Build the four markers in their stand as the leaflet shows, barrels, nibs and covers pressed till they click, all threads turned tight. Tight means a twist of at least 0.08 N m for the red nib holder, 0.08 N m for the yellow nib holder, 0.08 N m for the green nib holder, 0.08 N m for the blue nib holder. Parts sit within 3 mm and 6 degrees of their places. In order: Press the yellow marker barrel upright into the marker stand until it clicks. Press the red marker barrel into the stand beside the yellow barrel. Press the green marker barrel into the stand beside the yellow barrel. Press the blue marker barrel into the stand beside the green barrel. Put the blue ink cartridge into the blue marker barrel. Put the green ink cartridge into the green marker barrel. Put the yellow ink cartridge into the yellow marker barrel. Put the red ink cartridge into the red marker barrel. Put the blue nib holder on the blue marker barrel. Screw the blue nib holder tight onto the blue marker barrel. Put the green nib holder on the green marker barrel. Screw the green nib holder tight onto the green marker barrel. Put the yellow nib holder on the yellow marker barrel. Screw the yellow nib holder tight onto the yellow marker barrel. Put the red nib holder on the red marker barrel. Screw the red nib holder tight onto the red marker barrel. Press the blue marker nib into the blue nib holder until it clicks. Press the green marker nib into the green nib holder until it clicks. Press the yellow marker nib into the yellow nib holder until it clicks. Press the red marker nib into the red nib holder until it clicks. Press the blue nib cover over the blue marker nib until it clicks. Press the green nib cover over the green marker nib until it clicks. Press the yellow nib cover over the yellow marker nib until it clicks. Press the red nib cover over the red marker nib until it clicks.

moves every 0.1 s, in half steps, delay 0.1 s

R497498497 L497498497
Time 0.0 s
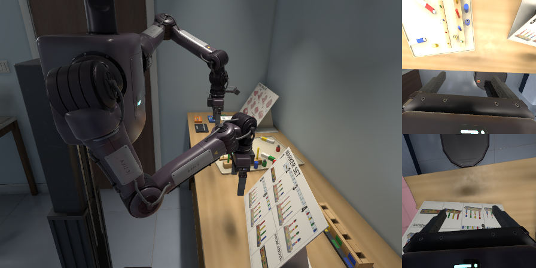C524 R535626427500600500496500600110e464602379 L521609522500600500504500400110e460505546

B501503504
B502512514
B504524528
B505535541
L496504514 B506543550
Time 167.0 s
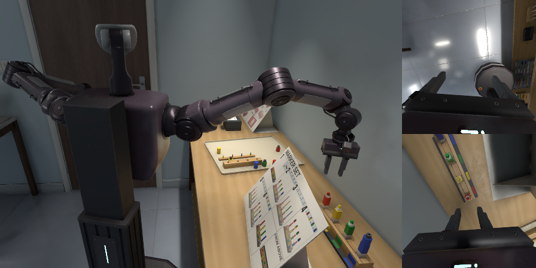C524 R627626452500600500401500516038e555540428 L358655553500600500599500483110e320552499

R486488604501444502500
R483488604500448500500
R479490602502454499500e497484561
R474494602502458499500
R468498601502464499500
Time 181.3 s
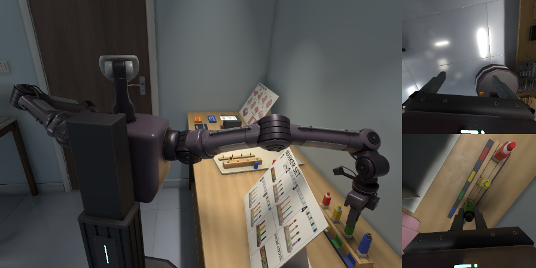C524 R630649408500600500578500562023e555572415 L358678553500600500599500483110e320575499

hold
hold
hold
R497498497502474499500
R497498497502426499500
R497498497500394500500
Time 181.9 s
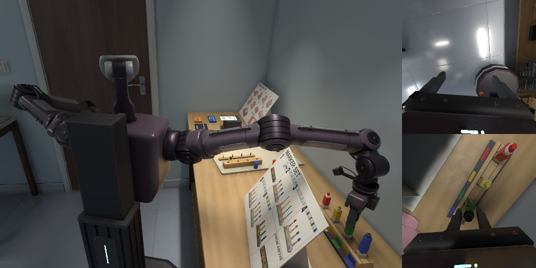C524 R630649408500600500573500568034e555571415 L358678553500600500599500483110e320575499

R497498500500384500500e490468516
R497498500500384500500
R497498500500384500500
R499498498500384500500
R499498498500384500500
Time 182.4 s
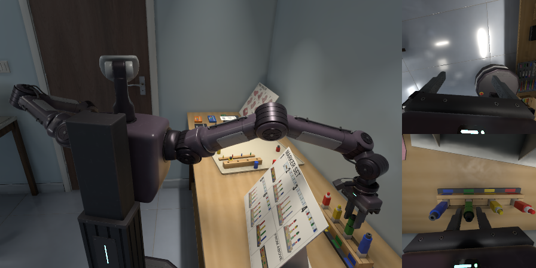C524 R630649408500600500464500593034e552563419 L358678553500600500599500483110e320575499

R499498498502386499500
R497498497502386499500
R499498498500384500500
R499498498500384500500
R499498498502384499500
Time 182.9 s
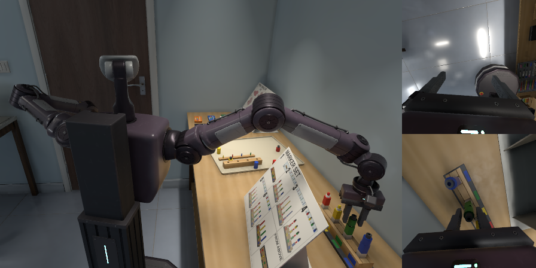C524 R630649408499600500400499510034e551558424 L358678553500600500599500483110e320575499

R499498498502384499500
R496498498500384500500
R499498498500384500500
R499498498502384499500
R499498498502386499500
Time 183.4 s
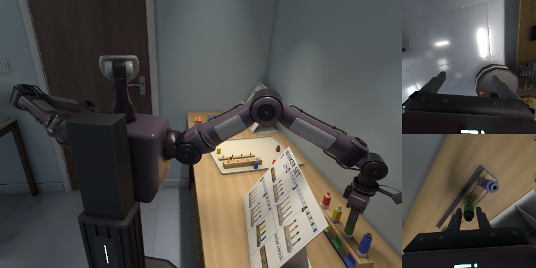C524 R630649408499600500448499415034e551556429 L358678553500600500599500483110e320575499

R499496498502386499500e509502526
R499498498502384499500
R497500500500384500500
R497500500500384500500
R499498498502384499480
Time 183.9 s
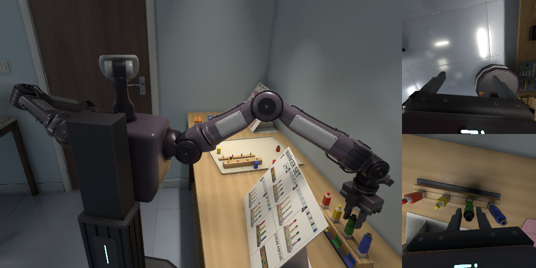C524 R630650408500600499543500410034e554557434 L358678553500600500599500483110e320575499

R499498498501386502500
R499498498501412502500
R499498498500458500500
R496498498502516499500
R497496500502574499500
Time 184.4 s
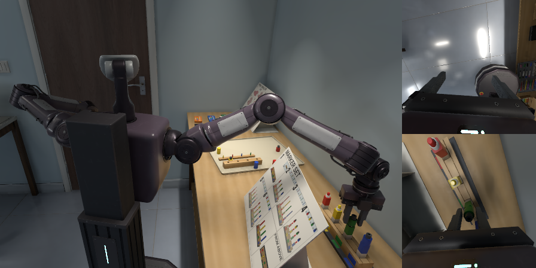C524 R630650408500600500596500473024e557561437 L358678553500600500599500483110e320575499

R497496500500606500500
R497498500500616500500
R497498500500618500500
R497498500500616500500
R497498500502614499500
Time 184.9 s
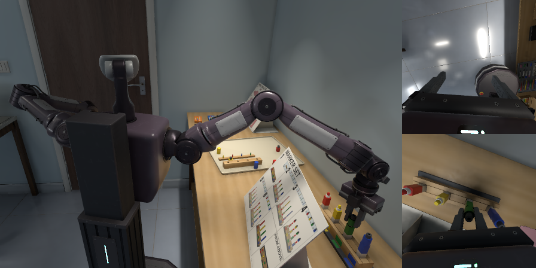C524 R630650408500600499526499403023e553556433 L358678553500600500599500483110e320575499

R499498498502616499500
R499498498500616500500
R499498498500616500500
R497498500502616499500
R497498500502616499500
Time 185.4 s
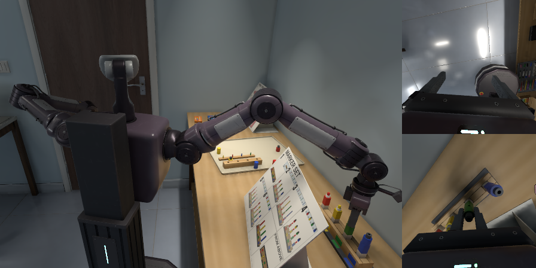C524 R630650408500600500425500434023e551556427 L358678553500600500599500483110e320575499

R499498498500614500500
R499498498500616500500
R499498498502616499500
R499498498502616499500
R499498498500616500500e505516488
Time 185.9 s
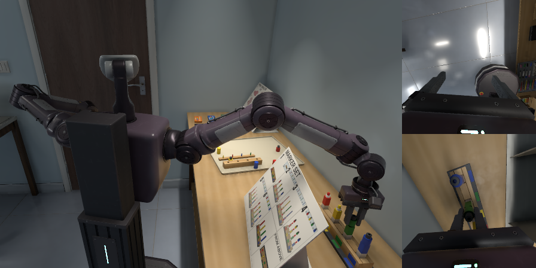C524 R630650408500600500408500538023e551560421 L358678553500600500599500483110e320575499

R499498498500616500500
R499498498500616500500
R499498498500616500500
R499498498502616499500
R497498500502616499500
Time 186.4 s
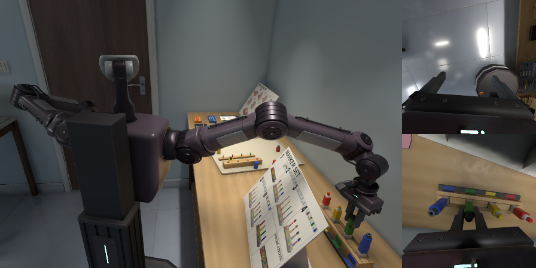C524 R630650408500600500494500600023e554566417 L358678553500600500599500483110e320575499

R497498500500614500511
R499498498500614500500e508524493
R499498498500590500500
R497496500500544500500
R497496500502484499500
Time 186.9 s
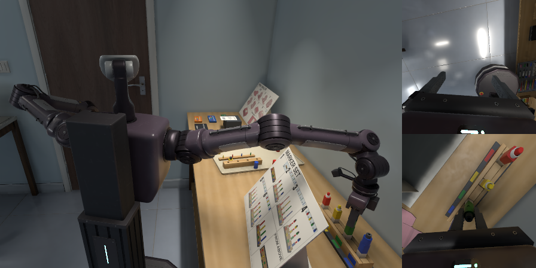C524 R630650408500600500578501563030e555572415 L358678553500600500599500483110e320575499

R499498498502426499500
R497500497500392500500
R499498498500384500500
R499498498500384500500
R499498498500384500500
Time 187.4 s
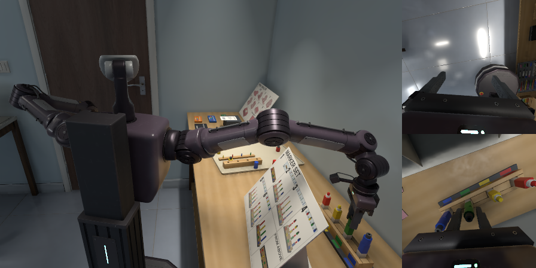C524 R630650408500600500509500600034e554566417 L358678553500600500599500483110e320575499

R496498498500384500500e489468518
R496498498500384500500
R497498500502384499500
R499498498502384499500
R499498498500384500500
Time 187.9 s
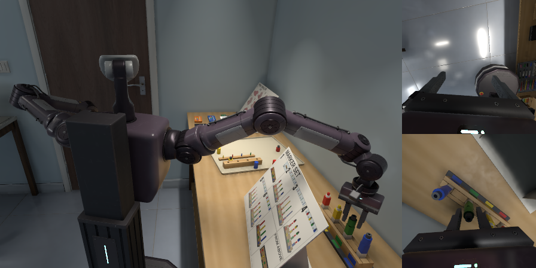C524 R630650408500600500414500551034e551559422 L358678553500600500599500483110e320575499

R499498498500384500500
R499498498502384499500
R499498498502384499500
R497498497500386500500
R497498497500386500500
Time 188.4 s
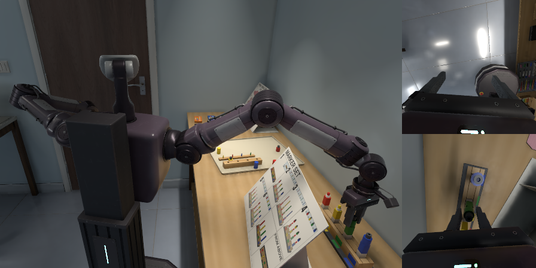C524 R630650408500600500411500455034e551557426 L358678553500600500599500483110e320575499

R499498498502384499500
R499498498502384499500
R497498500502384499500
R497498500500384500500e511508525
R499498498500384500500
